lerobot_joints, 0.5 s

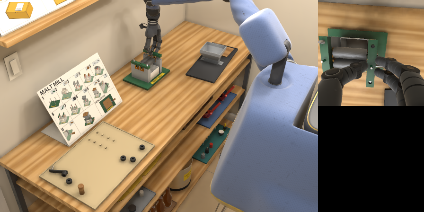R joints 114 44 -138 66 -68 27 -158, 902 -610 149, 2 0 -100, -2 -100 0, 14, tips 0 -18 175, 15 18 177, -15 18 177. Torso joints 666. Base. Camera -147 1031 1297, 41 -67 -63, -85 -53 1
{"j1.pos": 114.4, "j2.pos": 43.8, "j3.pos": -137.5, "j4.pos": 66.2, "j5.pos": -67.7, "j6.pos": 27.2, "j7.pos": -157.7, "grip.pos": 9, "thumb_x.pos": 0.0, "thumb_y.pos": -18.0, "thumb_z.pos": 175.5, "index_x.pos": 15.2, "index_y.pos": 18.4, "index_z.pos": 176.6, "middle_x.pos": -15.2, "middle_y.pos": 18.3, "middle_z.pos": 177.0, "t1.pos": 665.9, "forward.pos": 0.0, "left.pos": 0.0, "turn_left.pos": 0.0}

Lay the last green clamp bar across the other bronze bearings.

{"j1.pos": 112.6, "j2.pos": 44.6, "j3.pos": -133.8, "j4.pos": 65.5, "j5.pos": -69.9, "j6.pos": 25.2, "j7.pos": -159.1, "grip.pos": 0, "thumb_x.pos": 0.0, "thumb_y.pos": 3.5, "thumb_z.pos": 166.1, "index_x.pos": 15.2, "index_y.pos": 0.8, "index_z.pos": 169.6, "middle_x.pos": -15.2, "middle_y.pos": -0.7, "middle_z.pos": 169.1, "t1.pos": 665.3, "forward.pos": 0.0, "left.pos": 0.0, "turn_left.pos": 0.0}
